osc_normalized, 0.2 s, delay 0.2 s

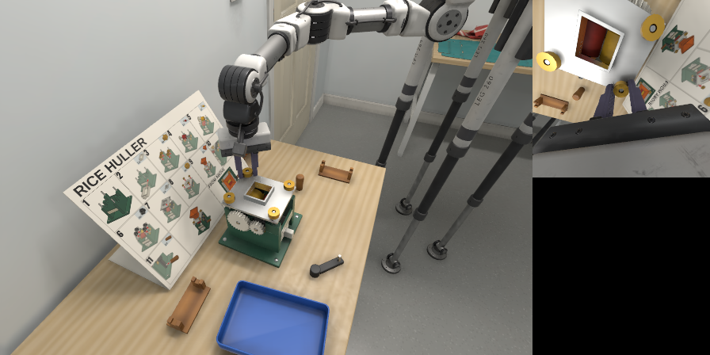R 842 235 156, 0 0 -100, 100 -1 0, 25. Base. Camera 897 734 614, -14 -71 -69, -97 22 -2

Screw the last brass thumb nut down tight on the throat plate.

[0.000, 0.000, 0.000, -0.001, -0.006, -0.009, 0.28, 0.000, 0.000, 0.000]
